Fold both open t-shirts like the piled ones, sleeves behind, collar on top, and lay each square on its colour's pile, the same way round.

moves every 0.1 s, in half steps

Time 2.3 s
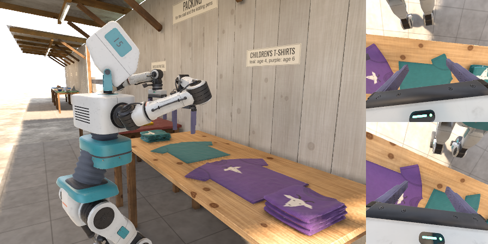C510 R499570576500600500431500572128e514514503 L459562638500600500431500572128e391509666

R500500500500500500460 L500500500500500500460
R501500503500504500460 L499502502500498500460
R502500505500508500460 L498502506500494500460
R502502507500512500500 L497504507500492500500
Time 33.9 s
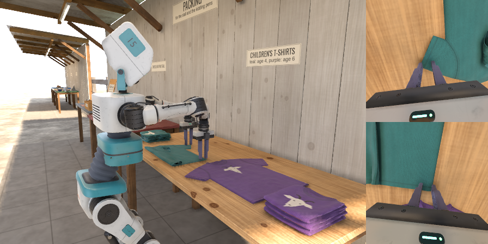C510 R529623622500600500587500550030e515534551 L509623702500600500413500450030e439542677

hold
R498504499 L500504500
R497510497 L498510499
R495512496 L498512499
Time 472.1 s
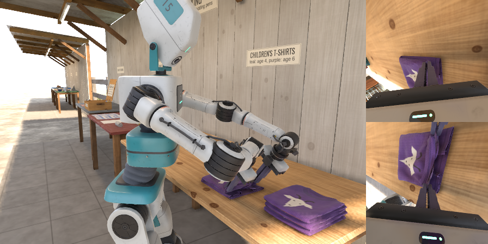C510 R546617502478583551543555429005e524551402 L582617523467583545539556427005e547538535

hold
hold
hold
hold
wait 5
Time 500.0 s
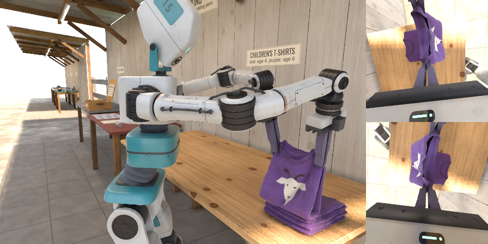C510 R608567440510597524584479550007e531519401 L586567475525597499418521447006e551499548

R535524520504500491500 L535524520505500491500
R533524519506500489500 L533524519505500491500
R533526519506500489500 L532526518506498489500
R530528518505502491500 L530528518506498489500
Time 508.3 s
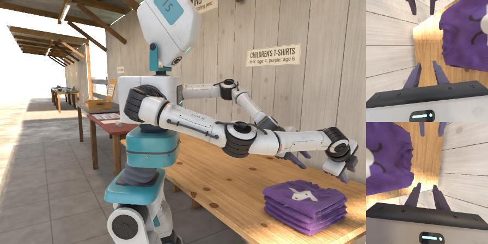C510 R648587465557564551560425527040e536541417 L627586500572564526447575460040e553512546

R477464487493498512500 L477464487493502512500
R471466487492498516500 L471466487492502516500
R466468483489498517500 L466468483488502519500
R463470479486498520500 L463470479488502521500
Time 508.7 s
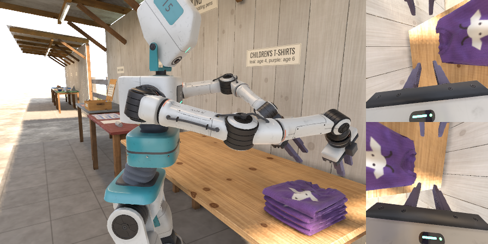C510 R642579462549574547567434533040e536534413 L621579497565574520438565456040e553506551

R461472479487498523500 L461474479488502521500
R460476481487498523500 L463476479487502523500
R464480482488498521500 L465480480489502524500
R466482483488498521500 L468484483490502520500
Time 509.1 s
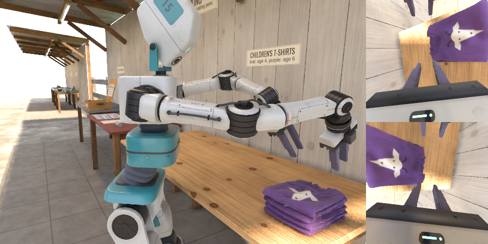C510 R634573457535585539577450540040e537525413 L612573492551585511428550452040e552503554

R470486484488498519500 L472486485489502517500
R473488486490498515500 L473488486490502515500
R478492490492498514500 L479492488492500514500
R482494491494498511500 L485494490496500511500
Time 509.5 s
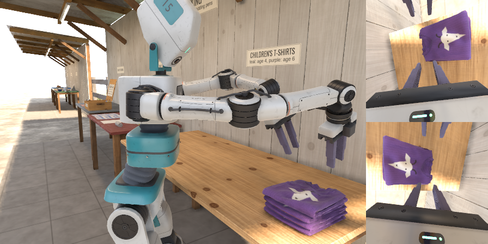C510 R628571454523591533582463544040e539520417 L607571489540591504422537449040e552502556

L489496494
R496500499499500502500 L496498499499500502500
R498500499 L500500500
hold
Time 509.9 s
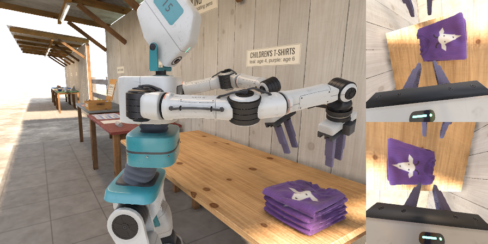C510 R626570453521592532582466545040e539519418 L605570488538593503421534449040e552502556

hold
hold
R494500498499502502540 L495500507500504500540
R484500496497502501540 L489498513501508503540
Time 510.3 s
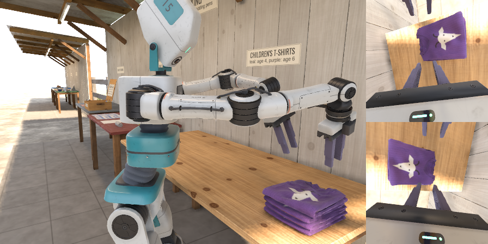C510 R625570453520593531583467545040e539519417 L605570489538593503420534451040e552502557

R476498495497504503540 L483496517504510506540
R469498491496506505540 L480496520506512507540
R463498490496506505540 L473496526505516508540
R457496490496508505540 L469494531505518510540
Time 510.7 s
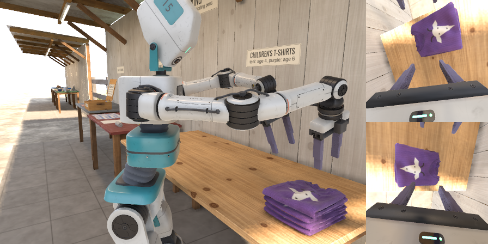C510 R618570451519594527586470542080e536520409 L599569494533595502413531461094e552501563

R451496488495508507540 L468492535507520511540
R449496487495508507540 L463494535507522511523
R449496487495510507519 L462494537507522511500
R449494487495510507500 L464494540507522511500
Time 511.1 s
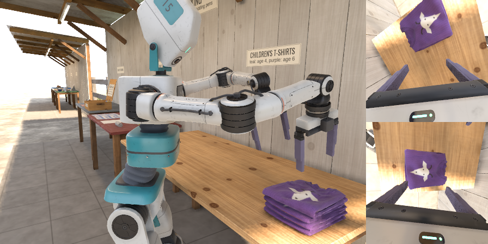C510 R607569448517596522590476536128e531521400 L591567502525597502406525478128e551500572

R447494486495508509500 L464492538505524510500
R447496486495508509500 L464492538504524512500
R449496489493510506500 L464494538504522512500
R449496489493510506500 L462494537505522510500
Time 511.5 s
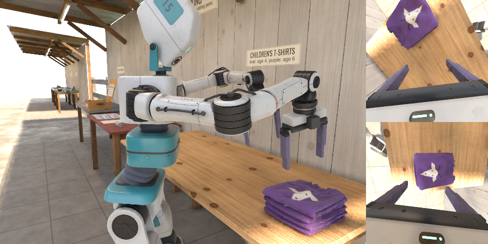C510 R595568445514598516593481531128e526520393 L583566511518598500402518497128e549499581

R447494486493508506500 L462494537504522512500
R449494487495508507500 L464494538504524512500
R449496487495510507500 L464494538504524512500e487496536
R449496487493510506500 L462494537502522511500
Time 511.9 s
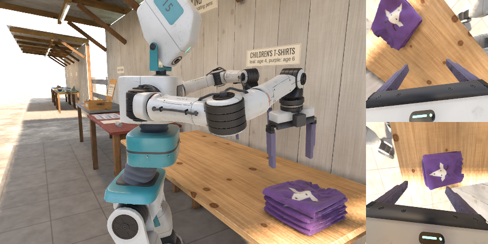C510 R584566442511599511596486524128e521519388 L575564519509600500402509515128e546499590

R451496488493508506500 L465494536500520511500
R455496489493508506500 L468494533501520509500
R460496491494508504500 L472496528501518509500
R467498492497506503500 L478496524502514507500
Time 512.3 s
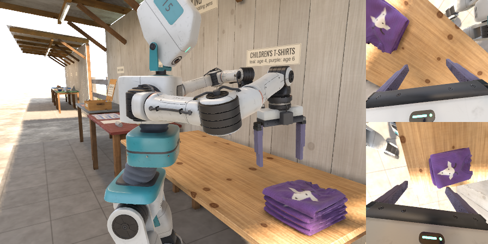C510 R574566440509599506598490519128e518518384 L568563526503600499404503530128e543500597

R475498493497504503500 L482496519502512505500
R482498495 L487498512500508504500
R492500499499502502500 L493500506
R498500499
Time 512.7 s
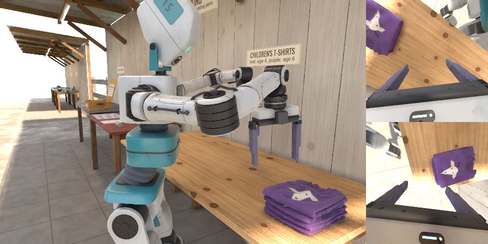C510 R571565439508600504598492517128e516518383 L566563529500600500406500534128e542501600

R500500500 L500500500500500500500
hold
hold
hold
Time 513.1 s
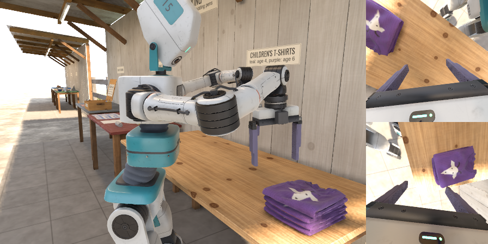C510 R571565439508600504598492517128e516518383 L566563529500600500406500534128e542501600

hold
hold
hold
hold
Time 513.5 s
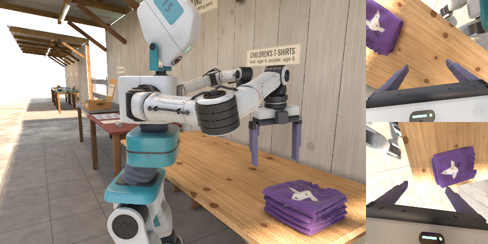C510 R571565439508600504598492517128e516518383 L566563529500600500406500534128e542501600

done
